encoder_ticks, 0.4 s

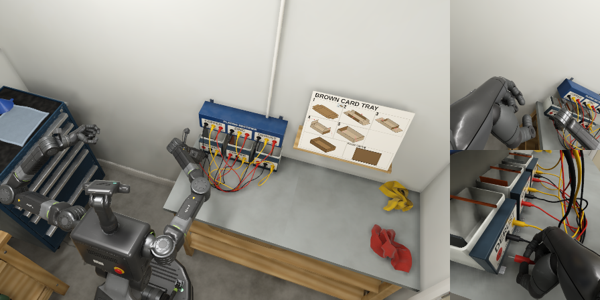R joints 94 9 -88 61 46 -101 153, 686 -123 42, 50 7 -86, -7 -99 -12, 1, tips 18 35 106, 18 57 108, 6 45 62, -10 43 55, -22 42 50. L joints 140 89 -88 123 104 -56 87, 422 266 372, 31 -85 -42, -94 -34 0, 10, tips 18 -29 107, 18 -64 108, 6 -43 74, -10 -41 65, -22 -39 59. Torso joints 194. Base. Camera -315 -627 1602, 56 20 -81, 32 -95 -1
3118,2155,1050,2740,2576,900,3793,1,18,35,106,18,57,108,6,45,62,-10,43,55,-22,42,50,3640,3066,1047,3449,3226,1410,3034,10,18,-29,107,18,-64,108,6,-43,74,-10,-41,65,-22,-39,59,194,0,0,2048

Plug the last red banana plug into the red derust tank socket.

3118,2147,1050,2720,2574,909,3783,0,18,43,102,20,48,104,7,44,63,-10,44,55,-21,42,50,3640,3066,1046,3449,3226,1410,3034,10,18,-29,107,18,-64,108,6,-44,74,-10,-41,66,-21,-39,60,194,0,0,2048
